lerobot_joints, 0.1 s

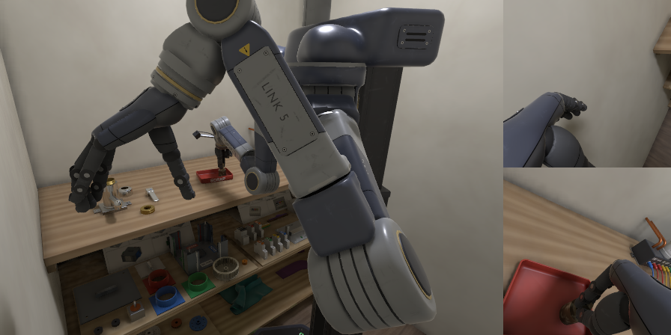R joints -25 10 82 112 -32 -79 30, 244 -532 65, -3 -5 -100, -7 -100 5, 1, tips 15 36 124, 23 47 125, 5 58 126, -10 43 56, -22 42 51. L joints -101 -66 141 125 74 -112 23, 361 337 326, 0 0 -100, -100 0 0, 96, tips 15 12 123, 21 -106 124, 4 -106 125, -13 -107 122, -28 -104 102. Torso joints 656. Base. Camera 263 684 480, -12 -94 -33, -99 12 1
{"right_j1.pos": -24.9, "right_j2.pos": 9.7, "right_j3.pos": 82.0, "right_j4.pos": 112.0, "right_j5.pos": -32.2, "right_j6.pos": -79.3, "right_j7.pos": 30.2, "right_grip.pos": 2, "right_thumb_x.pos": 15.2, "right_thumb_y.pos": 36.3, "right_thumb_z.pos": 123.9, "right_index_x.pos": 23.3, "right_index_y.pos": 47.2, "right_index_z.pos": 124.7, "right_middle_x.pos": 5.3, "right_middle_y.pos": 58.2, "right_middle_z.pos": 126.0, "right_ring_x.pos": -9.8, "right_ring_y.pos": 43.2, "right_ring_z.pos": 55.8, "right_little_x.pos": -21.8, "right_little_y.pos": 42.3, "right_little_z.pos": 50.6, "left_j1.pos": -101.0, "left_j2.pos": -66.3, "left_j3.pos": 140.6, "left_j4.pos": 124.6, "left_j5.pos": 73.7, "left_j6.pos": -111.7, "left_j7.pos": 22.8, "left_grip.pos": 100, "left_thumb_x.pos": 15.0, "left_thumb_y.pos": 12.0, "left_thumb_z.pos": 123.1, "left_index_x.pos": 21.1, "left_index_y.pos": -105.7, "left_index_z.pos": 124.2, "left_middle_x.pos": 4.0, "left_middle_y.pos": -106.2, "left_middle_z.pos": 125.3, "left_ring_x.pos": -12.5, "left_ring_y.pos": -106.9, "left_ring_z.pos": 121.5, "left_little_x.pos": -28.2, "left_little_y.pos": -104.4, "left_little_z.pos": 102.2, "t1.pos": 656.4, "forward.pos": 0.0, "left.pos": 0.0, "turn_left.pos": 0.0}

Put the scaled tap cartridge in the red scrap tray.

{"right_j1.pos": -23.5, "right_j2.pos": 10.3, "right_j3.pos": 81.3, "right_j4.pos": 113.1, "right_j5.pos": -31.5, "right_j6.pos": -79.7, "right_j7.pos": 28.1, "right_grip.pos": 7, "right_thumb_x.pos": 15.2, "right_thumb_y.pos": 33.4, "right_thumb_z.pos": 122.9, "right_index_x.pos": 23.4, "right_index_y.pos": 53.3, "right_index_z.pos": 124.7, "right_middle_x.pos": 5.0, "right_middle_y.pos": 62.3, "right_middle_z.pos": 125.0, "right_ring_x.pos": -9.9, "right_ring_y.pos": 43.4, "right_ring_z.pos": 56.4, "right_little_x.pos": -21.4, "right_little_y.pos": 41.8, "right_little_z.pos": 51.0, "left_j1.pos": -101.0, "left_j2.pos": -66.3, "left_j3.pos": 140.6, "left_j4.pos": 124.6, "left_j5.pos": 73.7, "left_j6.pos": -111.7, "left_j7.pos": 22.8, "left_grip.pos": 100, "left_thumb_x.pos": 15.0, "left_thumb_y.pos": 12.0, "left_thumb_z.pos": 123.1, "left_index_x.pos": 21.1, "left_index_y.pos": -105.7, "left_index_z.pos": 124.2, "left_middle_x.pos": 4.0, "left_middle_y.pos": -106.2, "left_middle_z.pos": 125.3, "left_ring_x.pos": -12.6, "left_ring_y.pos": -106.9, "left_ring_z.pos": 121.5, "left_little_x.pos": -28.2, "left_little_y.pos": -104.4, "left_little_z.pos": 102.2, "t1.pos": 656.4, "forward.pos": -0.2, "left.pos": -0.1, "turn_left.pos": 0.0}
